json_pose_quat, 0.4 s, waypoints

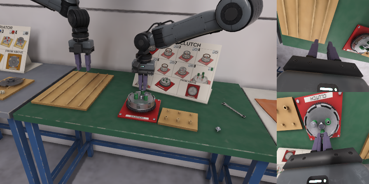R 203 -58 104, 1 -1 -100, -3 100 -1, 9. L 181 211 177, 0 0 -100, 8 -100 0, 32. Base. Camera -579 -187 488, 87 17 -46, 20 -98 3
{"right": {"position": [0.203, -0.058, 0.104], "rotation": [0.005, -0.015, 1.000, -0.003], "gripper": 0.009}, "left": {"position": [0.181, 0.211, 0.177], "rotation": [0.000, -0.999, -0.041, -0.002], "gripper": 0.032}, "base": [0.000, 0.000, 0.000]}

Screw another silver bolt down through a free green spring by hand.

{"right": {"position": [0.201, -0.057, 0.103], "rotation": [0.000, 0.441, 0.897, 0.001], "gripper": 0.000}, "left": {"position": [0.181, 0.212, 0.177]}}
